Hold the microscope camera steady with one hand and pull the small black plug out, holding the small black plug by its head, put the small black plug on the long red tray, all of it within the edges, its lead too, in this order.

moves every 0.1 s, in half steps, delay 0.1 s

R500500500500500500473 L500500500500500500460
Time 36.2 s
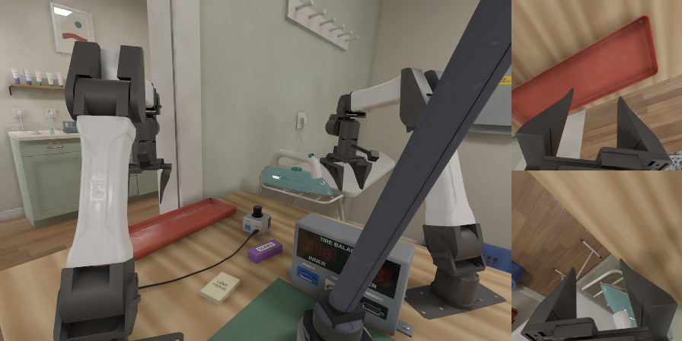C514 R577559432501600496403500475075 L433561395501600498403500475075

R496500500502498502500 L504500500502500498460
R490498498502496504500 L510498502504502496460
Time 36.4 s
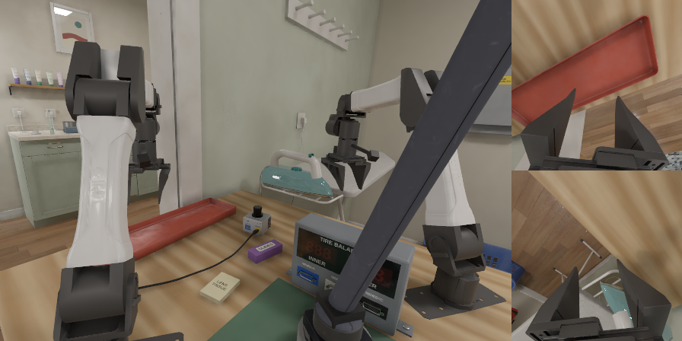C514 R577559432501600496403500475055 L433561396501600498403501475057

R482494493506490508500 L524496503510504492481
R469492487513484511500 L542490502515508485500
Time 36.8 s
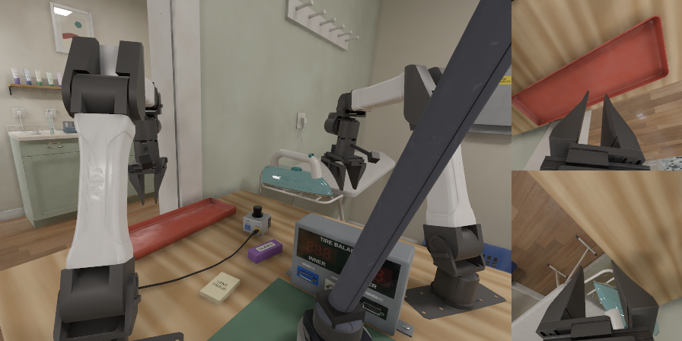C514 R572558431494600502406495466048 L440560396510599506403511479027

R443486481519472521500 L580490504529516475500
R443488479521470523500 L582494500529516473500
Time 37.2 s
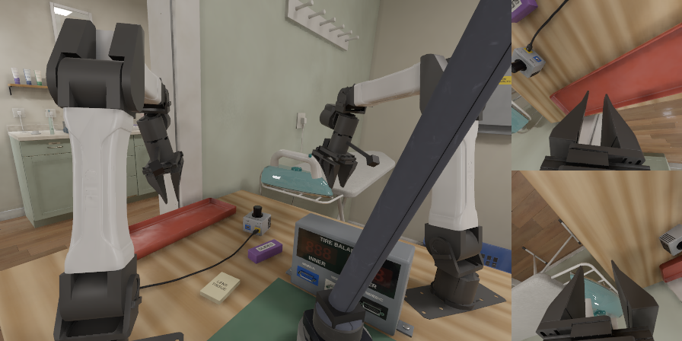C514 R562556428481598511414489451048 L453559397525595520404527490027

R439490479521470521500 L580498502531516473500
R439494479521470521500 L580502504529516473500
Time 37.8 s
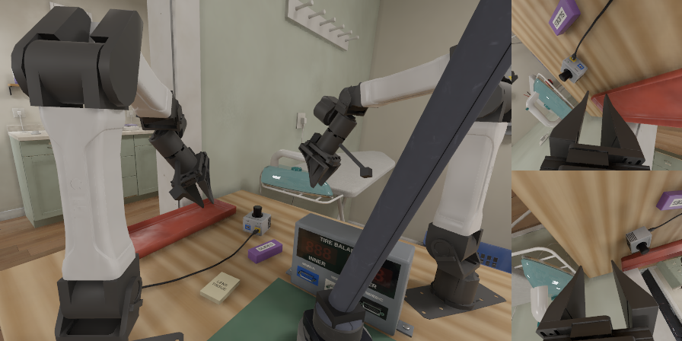C514 R544554422454586521436484425048 L477561398554574541416551518027

R443502479521470521500 L576526501527514475500
R443506477521470521500 L568528499525514477500
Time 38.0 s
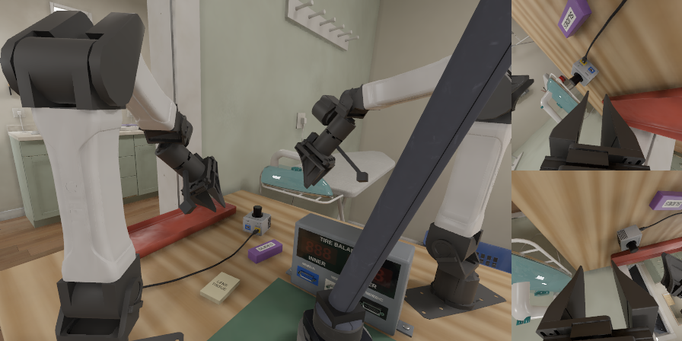C514 R540554420448583522442485420048 L483563399559567544420555524027

R441508477521470523500 L554522498519512481500
R441510479521470523500 L538516496513508485500
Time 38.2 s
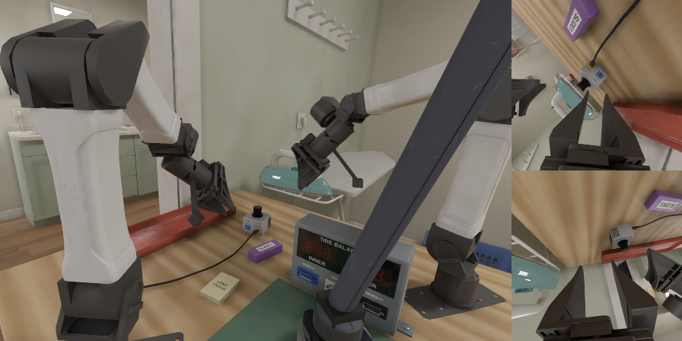C514 R535555418441577522451487414048 L489566399566559547425558532027

R441512481521470523500 L524508499508506492500
R441514479521470521500
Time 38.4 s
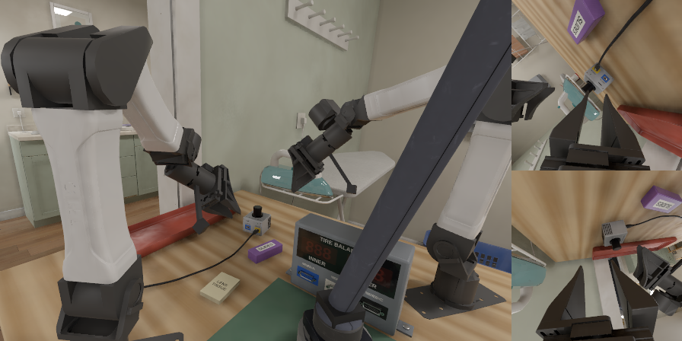C514 R529556416433571521461489409048 L492566399569554548428560536027

R445514478521472519500
R449514478519474519500 L502506494498500498500
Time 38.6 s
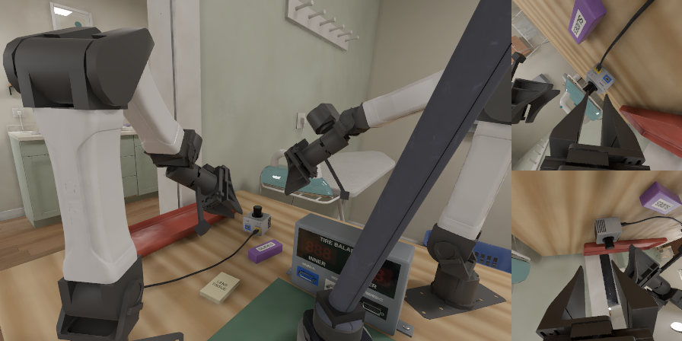C514 R524557415426565519470493405048 L492566399570554548429559537027

R461512482515480515500
R473508487511486512500 L506504494
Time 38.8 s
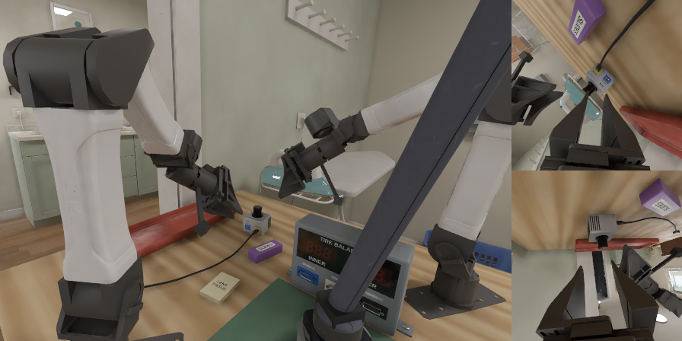C514 R519559413421560516478497403048 L492567399570553548429560537027

R486506491506492506500
hold
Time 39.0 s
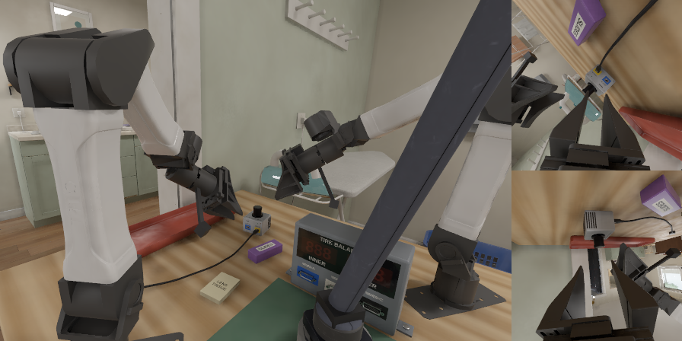C514 R517559412419556515481499402048 L492567399570554548429560537027

hold
hold
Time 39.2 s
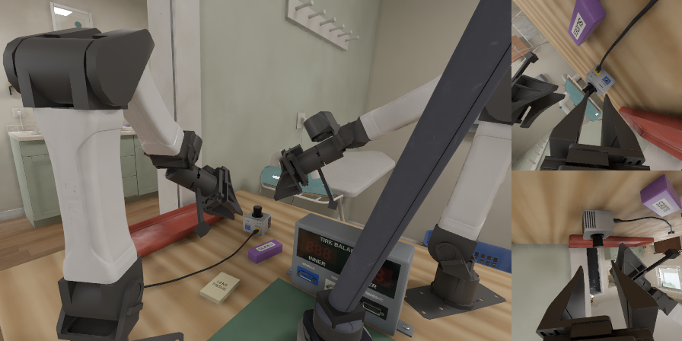C514 R517559412418556515482500402048 L492567399570554548429560537027

R494512498498498500500 L508506498500502498497
R488520497498498502500 L516514495
R480536495494500504500 L526526493502504498500
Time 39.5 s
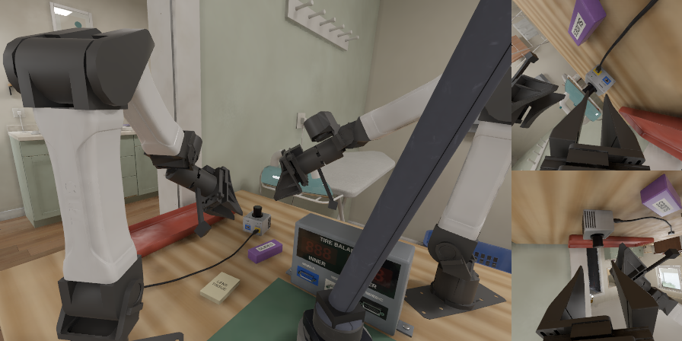C514 R517559412418556515482500402048 L493567399570553548429560537024

R474546493492500506500 L532536493502504496500
R466548498490502506500 L532538495
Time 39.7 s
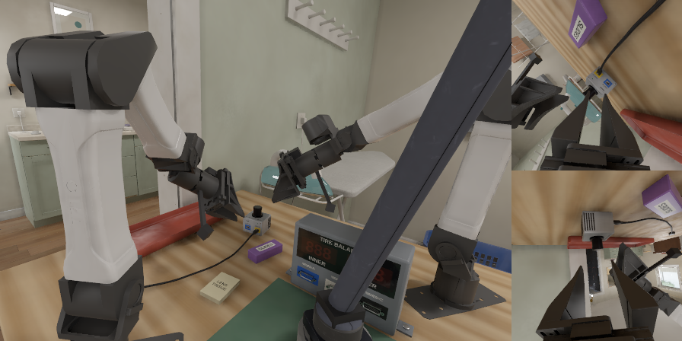C514 R514563411417555514482498402048 L496569398571552547430560539024

R460544500492502506500 L528536497500502498500
R462534502 L522528499
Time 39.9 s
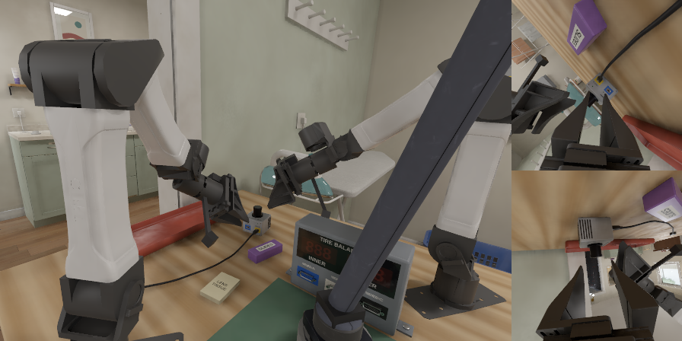C514 R511567411416553513481495402048 L498573398572551547431561539024

R468526501498500502500 L516524499
R472518503 L510516498
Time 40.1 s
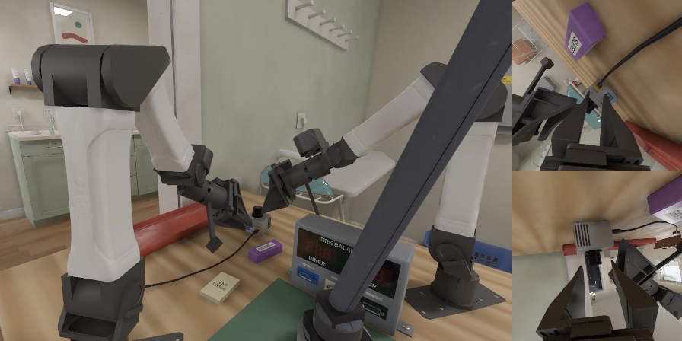C514 R508570411416552513481493402048 L500575398573551547432561540024

R474510505
R482504505500500502500
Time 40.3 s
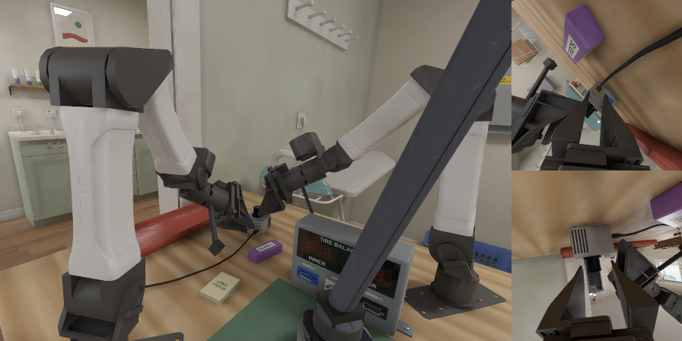C514 R506572411416552512481493402048 L501576398573551547432561540024

R490500504
hold
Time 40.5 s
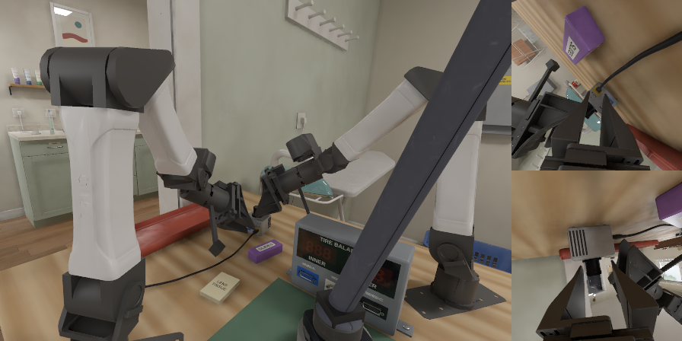C514 R504572412416552512481493402048 L501576398573551546432561540024

hold
R484500509498500500494 L504510502
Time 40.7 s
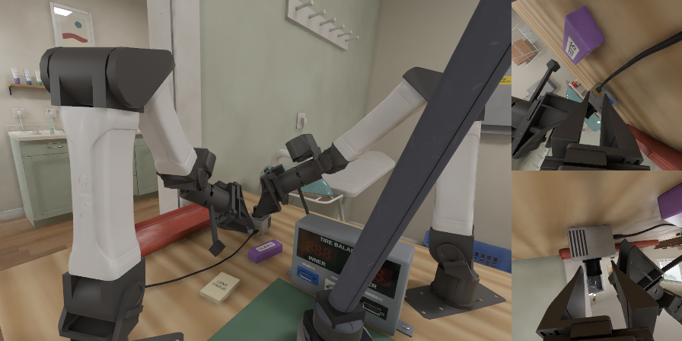C514 R504572412416552512481493402048 L501576398573551546432561540024

R475500517498502498483 L506514504
R479500515 L508516506
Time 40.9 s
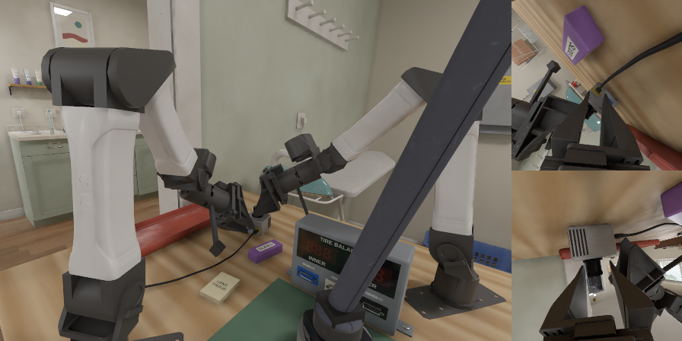C514 R502572414416552512481492402031 L502577398573551546432561540024

R488500507500502500469 L508512508
L508510508
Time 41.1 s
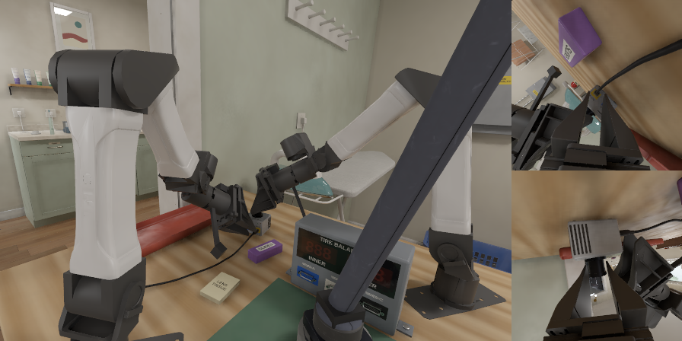C514 R501572414416553513480492402023 L502578398572551546432561540024

L506508508
L504506506
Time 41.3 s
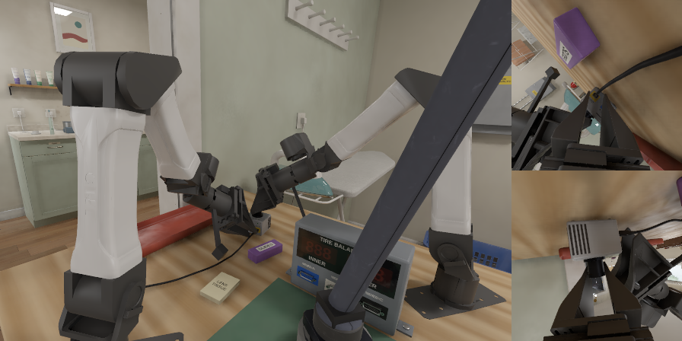C514 R501572414416553513480492402023 L503579399572551546432561540024

hold
hold
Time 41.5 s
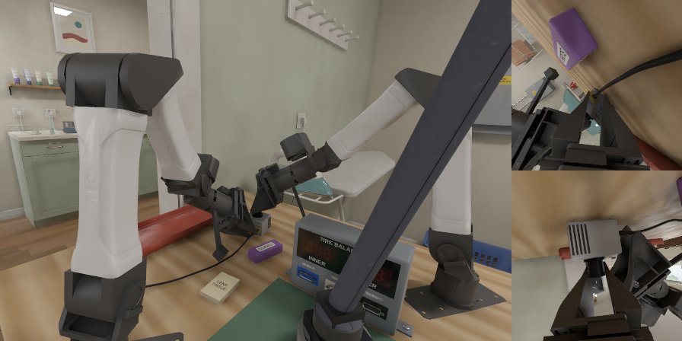C514 R501572414416553513480492402023 L503580399572551546432561540024

hold
R504512498496500496500 L511502516500500500496
R510522494494502492500 L519504525500500500491
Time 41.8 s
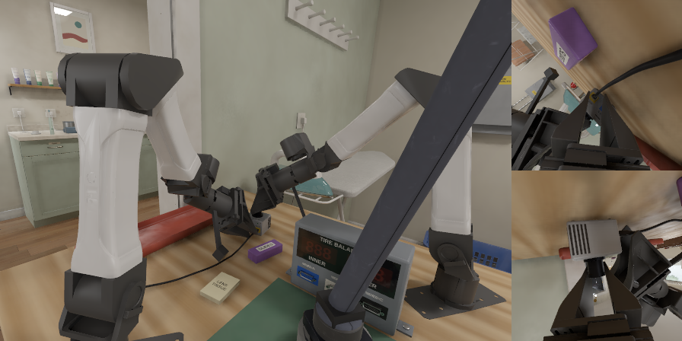C514 R501572414416553513480492402023 L503580399572551546432561540024

R515534487491502488500 L517504525
R527546485487504485500 L507502514502500500485
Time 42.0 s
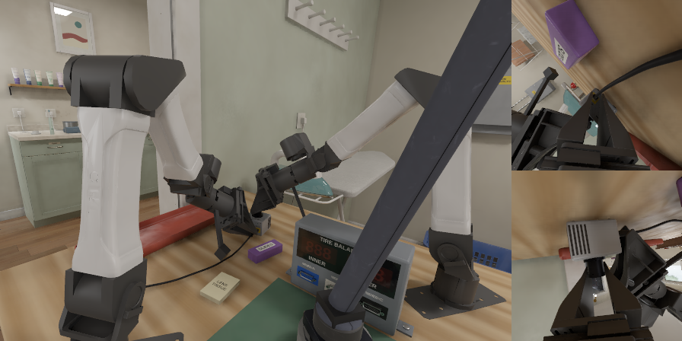C514 R501572414416553513480492402023 L505580401573551546432561540015

R535562476483504479500
R541576468479504475500 L502502506
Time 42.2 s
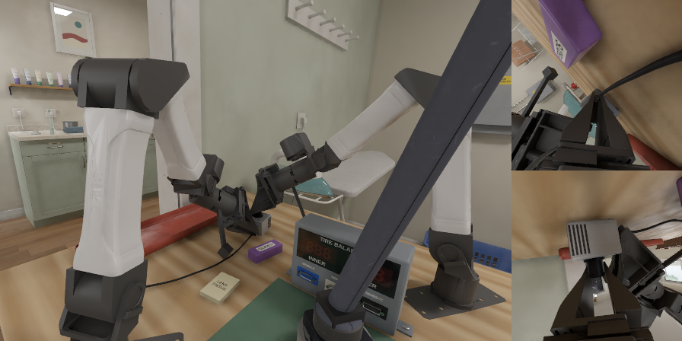C514 R502573415416553513480492402023 L505580402573551545432562540010

R545578470479504473500
R543578468
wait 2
R573606477480510461500 L505504486492504496500
R602632487482516447500 L510506463482508493500
R628652494485522435500 L517508437473514489500
R652670503489526424500 L518510417463518486500
R671680510492530416500 L522510401457522482500
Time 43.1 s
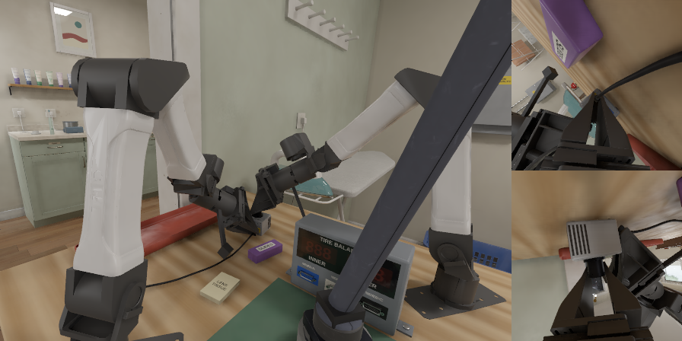C514 R502573415417554514479494402023 L506580401574551544433563540009

R685686518494532410500 L523510387451524480500
R691690519494534406500 L523508381449526478500
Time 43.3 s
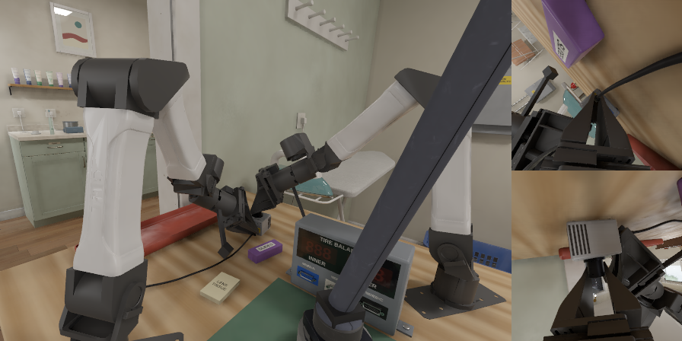C514 R502574415417555515479494402023 L506580401574551544433563539009

R695692519494534404500 L524506377449528478500
R695694513 L527502389455528480500
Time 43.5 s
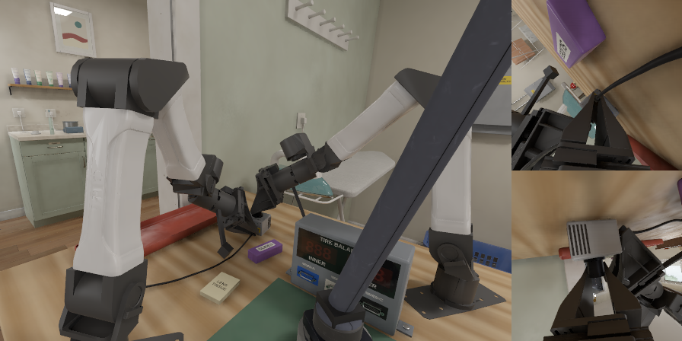C514 R503574416418555515479495402023 L506580399576551541435566537009

R689690508490532406500 L526500415467522483500
R666674507490530416500 L511496471490506492500
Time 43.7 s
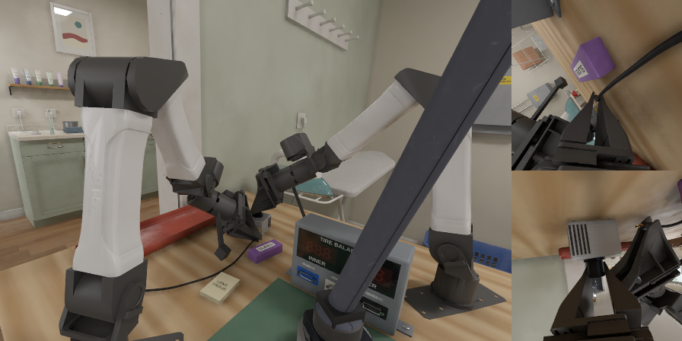C514 R503574416418555515479495402023 L508580393580551532440571536009

R642658508489528426500 L506492498502502498500
R639654510489526428500 L506490504504502498500
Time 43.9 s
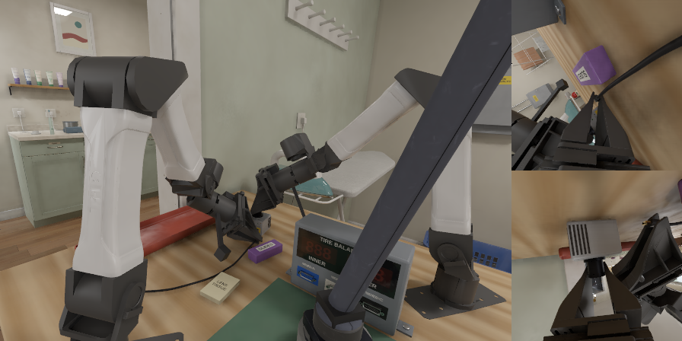C514 R502573415417554514479494402023 L507580392580551532440572535009

hold
R639656510 L508492500
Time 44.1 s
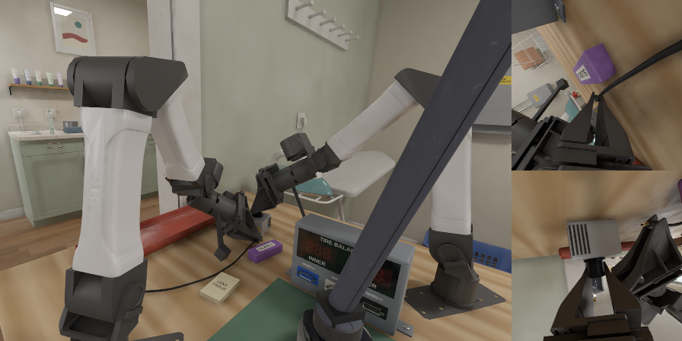C514 R502573415417554514479494402023 L507580392580551533440572535009

hold
R634652508491526430500 L504490502504502498500
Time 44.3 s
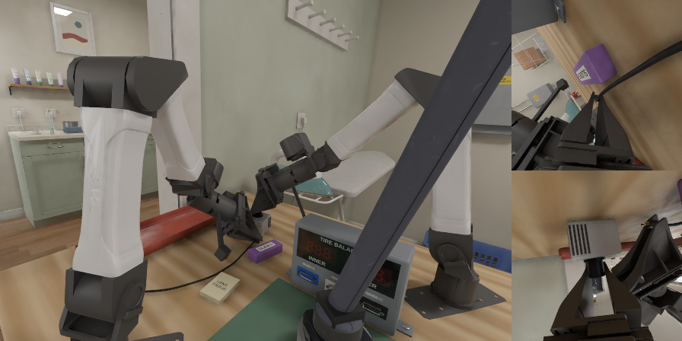C514 R502573415417555514479494402023 L508580392580551532440572535009

R616630507491522440500 L500480500506502500500
R596606504494518452500 L496468496508502504500
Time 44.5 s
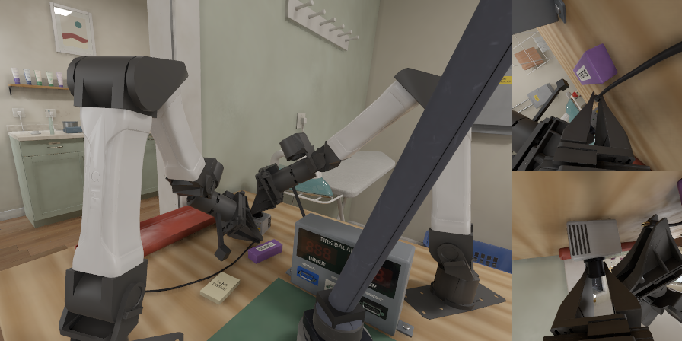C514 R502573415417554514479494402023 L507580392580551533440572536009

R574582501494514462500 L486448493512502509500
R552558500497510474500 L476430491519500515500
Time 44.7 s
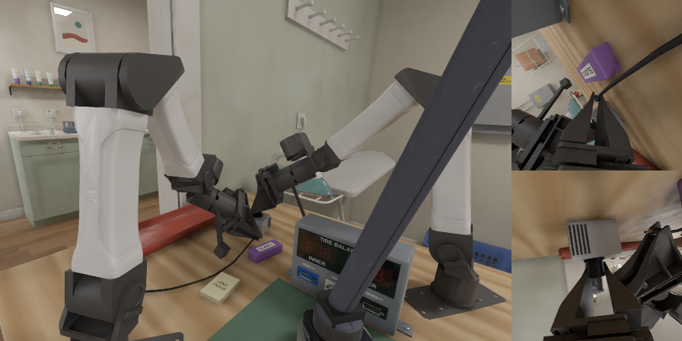C514 R502573415417554514480494402023 L506576392579552534438569538009

R530534499497506484500 L466412492525500521500
R512514497500502494527 L458404496531498525500
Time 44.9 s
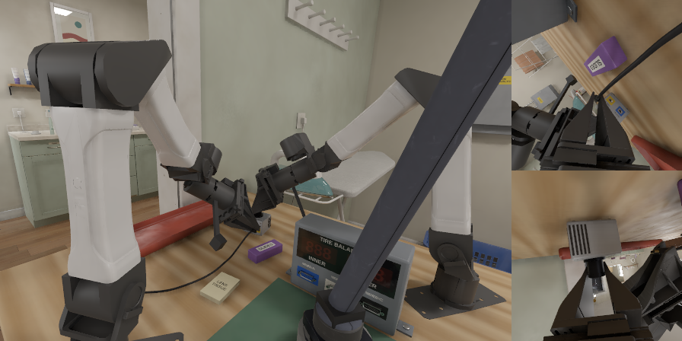C514 R502573415417553514480494402023 L504570391576553537435564542009

R508510498500500496500 L458400500533498529500
R510510500 L460404502531498529500
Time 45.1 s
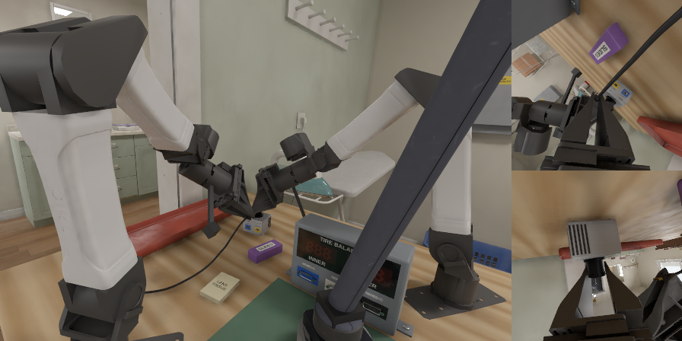C514 R501572415416553513480493402037 L500561390572555542430554548009

R510510502 L458406502531496531500
R510508502502502496500 L456408500531496529500
